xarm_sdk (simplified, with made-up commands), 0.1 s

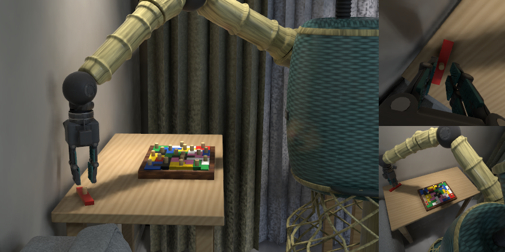R 759 267 64, 0 0 -100, -90 -43 0, 28. Camera 407 1597 502, 5 -97 -22, -100 -5 0
arm.set_servo_cartesian([758.5, 266.7, 63.9, -180.0, 0.0, -64.6])
arm.set_gripper_position(212)

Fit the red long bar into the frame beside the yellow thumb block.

arm.set_servo_cartesian([758.7, 266.7, 57.7, -179.9, 0.0, -64.6])
